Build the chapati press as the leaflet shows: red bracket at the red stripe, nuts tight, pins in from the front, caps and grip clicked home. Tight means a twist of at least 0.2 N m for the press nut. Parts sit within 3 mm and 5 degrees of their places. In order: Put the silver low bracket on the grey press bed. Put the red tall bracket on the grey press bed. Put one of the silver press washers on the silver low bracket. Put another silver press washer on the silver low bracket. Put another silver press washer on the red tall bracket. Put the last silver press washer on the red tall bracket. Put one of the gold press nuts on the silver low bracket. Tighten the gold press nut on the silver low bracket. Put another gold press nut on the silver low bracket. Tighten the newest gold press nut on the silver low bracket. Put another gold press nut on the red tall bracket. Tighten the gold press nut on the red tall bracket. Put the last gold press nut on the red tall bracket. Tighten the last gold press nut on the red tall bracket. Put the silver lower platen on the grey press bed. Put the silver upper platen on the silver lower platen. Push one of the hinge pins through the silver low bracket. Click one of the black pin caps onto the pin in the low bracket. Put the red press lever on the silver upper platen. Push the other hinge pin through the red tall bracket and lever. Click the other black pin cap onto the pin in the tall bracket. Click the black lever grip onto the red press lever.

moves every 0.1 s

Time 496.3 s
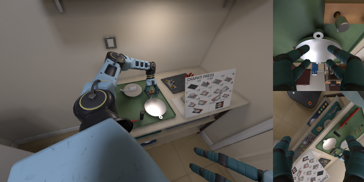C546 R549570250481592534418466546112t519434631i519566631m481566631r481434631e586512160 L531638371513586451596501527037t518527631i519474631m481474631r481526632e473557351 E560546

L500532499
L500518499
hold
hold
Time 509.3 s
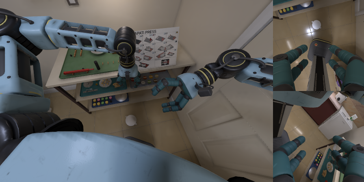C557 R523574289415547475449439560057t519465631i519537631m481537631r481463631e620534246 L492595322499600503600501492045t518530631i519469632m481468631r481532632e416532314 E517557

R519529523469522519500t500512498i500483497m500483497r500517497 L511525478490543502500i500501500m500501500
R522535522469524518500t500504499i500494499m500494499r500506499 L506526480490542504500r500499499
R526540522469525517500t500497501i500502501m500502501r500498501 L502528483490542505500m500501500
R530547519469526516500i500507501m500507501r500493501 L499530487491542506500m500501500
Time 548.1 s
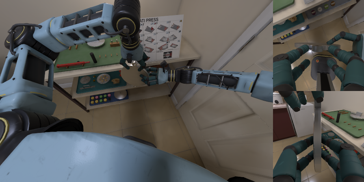C557 R510596336406526521522500598005t518489631i519510630m481510630r481489630e602544272 L498574334506595530598501479039t518528631i519472631m481473631r481528631e421540317 E517557

R501476499e500480500 L500477499e500477501
R501476499e500479501 L500477498e500475500
R500478498e500480501 L500479498e500477500
R500482498e500485501 L500483498e500482500
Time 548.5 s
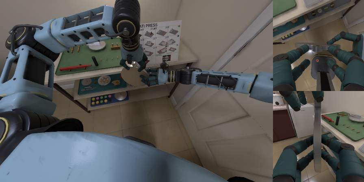C557 R510598336406526521522500598005t518489631i519510630m481510630r481489630e602545272 L498575334506595530598501479039t518528631i519473631m481473631r481528631e420541317 E517557

R500487498e500491501 L500488498e499488500
Re500496500
hold
hold
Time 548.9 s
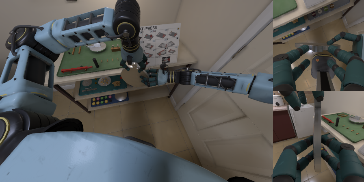C557 R510599336406526521522500598005t518489631i519510630m481510630r481489630e602545272 L498576334506595530598501479039t518528631i519472631m481473631r481528631e420541317 E517557

L500502499501501500500t501498500i500502500m500502500r500498500
L499506498501502500500t501494499i500510498m500510498r500489498
L498509498501503500500t500498500i500502500m500502500r500498500
L498509498501503500500t500491498i500514496m500514496r500485496
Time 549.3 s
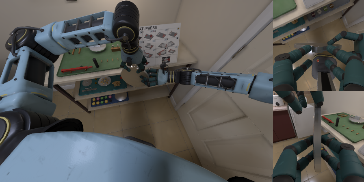C557 R510599336406526521522500598005t518489631i519510630m481510630r481489630e602545272 L497578334507595531597501477031t519524630i519478630m481478630r481522630e419542316 E517557

L498506499501502500500t500501501i500497501m500497501r500503501
Lt500502501m500496501r500504501
Li500493502
hold
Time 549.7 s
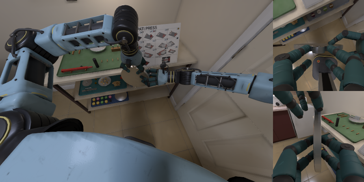C557 R510599336406526521522500598005t518489631i519510630m481510630r481489630e602545272 L497579334507595531597501476034t519525631i519475631m481475631r481525631e418543316 E517557

Li500498500
Rt501527484i499461467m499462471r499540467
hold
hold
L500499497
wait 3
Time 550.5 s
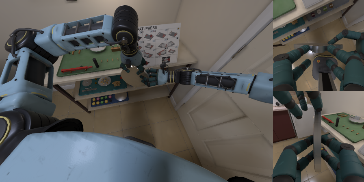C557 R510599336406526521522500598005t519489631i519510630m481510630r481489630e602545272 L497579334507595531597501476035t519525631i519474631m481475631r481525631e418543316 E517557

hold
L501499499
hold
L502499499
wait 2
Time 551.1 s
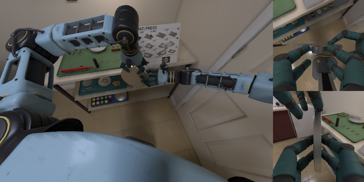C557 R510599336406526521522500598005t519489631i519510630m481510630r481489630e602545272 L497579334507595531597501476035t519525631i519474631m481475631r481525631e419543316 E517557

hold
Lt500495500i500505500m500504500r500495500
hold
Lt500495500m500504500r500495500
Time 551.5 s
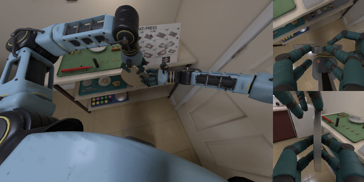C557 R510599336406526521522500598005t519489631i519510630m481510630r481489630e602545272 L497579334507595531597501476027t519521631i519478631m481478631r481522631e419543316 E517557

Lt500495500i500504500m500504500r500495500
Lt500495500i500504500m500504500r500495500
Lt500495500i500505500m500504500r500495500
Lt500495500i500499500m500504500r500495500
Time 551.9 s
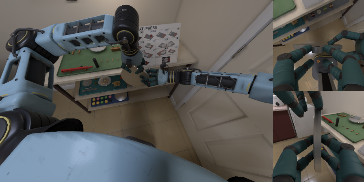C557 R510599336406527521522500598005t519489631i519510630m481510630r481489630e602545272 L497579334507595531597501476022t519517631i519479631m481482631r481516631e419543316 E517557

Lt500501500i500499500m500504500r500495500
Lm500504500r500495500
Lm500504500r500495500
Lm500504500r500495500
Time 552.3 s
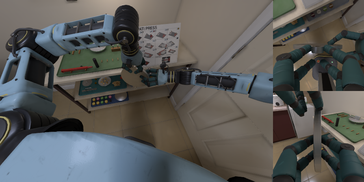C557 R510599336406527521522500598005t519489631i519510630m481510630r481489630e602545272 L497579334507595531597501476024t519518631i519478631m481486631r481511631e419543316 E517557

Lm500504500r500495500
Li500501500m500499500r500495500
Lt500495498i500508498m500505498r500494497
Lt500487495i500520493m500517492r500484491
